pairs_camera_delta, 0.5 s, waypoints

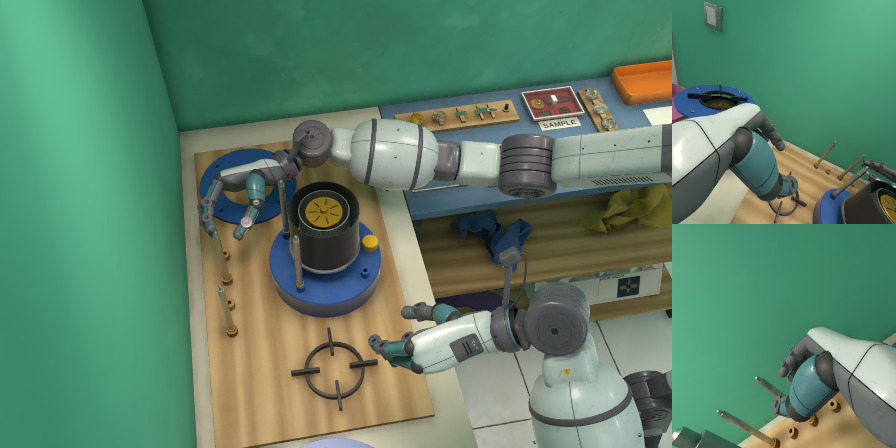R -215 7 1360, -23 90 -36, -97 -19 16, 35, tips 22 29 153, 29 83 155, 6 85 154. L 91 160 1084, -52 -6 85, 73 -56 40, 31, tips 21 -23 153, 22 -94 155, 9 -55 93. Base. Camera 2049, -1 -59 -81

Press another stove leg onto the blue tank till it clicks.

R: position x=-8 y=+27 z=-11 rotation rx=+0.2 ry=+0.2 rz=+0.1 grip=-17 thumb thumb_x=+0 thumb_y=+7 thumb_z=+0 index index_x=+0 index_y=-10 index_z=+0 middle middle_x=-1 middle_y=-10 middle_z=+0 | L: position x=+0 y=+0 z=-1 grip=-1 thumb thumb_x=+0 thumb_y=+0 thumb_z=+0 index index_x=+0 index_y=+0 index_z=+0 middle middle_x=+0 middle_y=+0 middle_z=+0 | base forward=+0 left=+0 turn_left=+0.0
